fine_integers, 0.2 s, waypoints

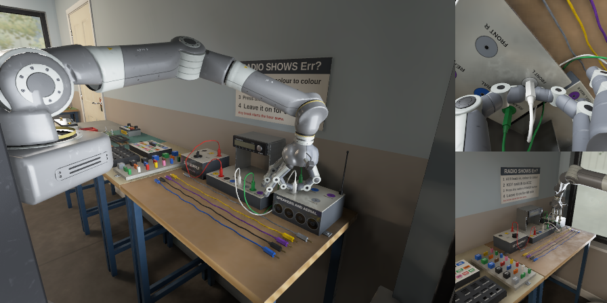R 540 -466 953, 8 9 -99, -31 95 6, 7, tips 0 -18 156, 30 95 176, 0 12 159, -30 95 176. Base. Camera -263 -508 1323, 90 32 -29, 34 -94 1
54042,-46572,95317,-4762,30038,1223,672,0,-1794,15606,3034,9536,17600,0,1209,15860,-3034,9480,17573,0,0,0

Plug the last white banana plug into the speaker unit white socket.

54015,-46439,95401,-4762,30056,1334,887,0,-1995,15606,3034,9525,17609,0,1368,15862,-3034,9551,17537,15,0,-2
